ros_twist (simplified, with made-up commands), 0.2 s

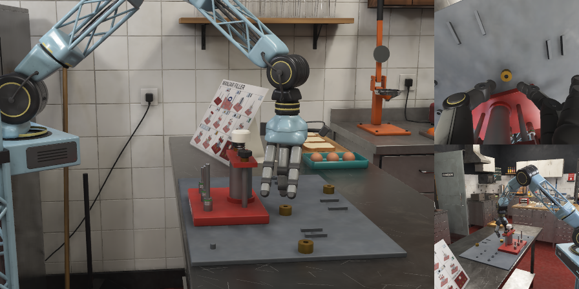R 493 -581 91, 0 0 -100, -81 -58 0, 43, tips 0 -34 176, 30 125 157, 0 32 178, -30 125 157. Base. Camera -505 -1506 465, 63 75 -20, 77 -64 0

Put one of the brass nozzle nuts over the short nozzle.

twist: {linear: {x: -0.001, y: -0.003, z: -0.080}, angular: {x: 0.00, y: 0.00, z: 0.00}}
gripper: {position: 0.043}
thumb: {thumb_x: 0.000, thumb_y: 0.000, thumb_z: 0.000}
index: {index_x: 0.000, index_y: 0.000, index_z: 0.000}
middle: {middle_x: 0.000, middle_y: 0.000, middle_z: 0.000}
ring: {ring_x: 0.000, ring_y: 0.000, ring_z: 0.000}
cmd_vel: {linear: {x: 0.000, y: 0.000}, angular: {z: 0.00}}
